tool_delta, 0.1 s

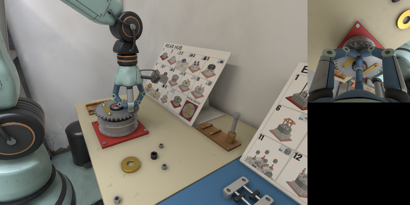R -78 253 492, 0 100 0, -75 0 -66, 9, tips 0 -12 132, 12 6 132, -9 7 132. Base. Camera 345, 0 42 91, 100 -1 0

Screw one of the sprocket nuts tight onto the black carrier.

R500500499500500500491t500507495i489493491m511492490
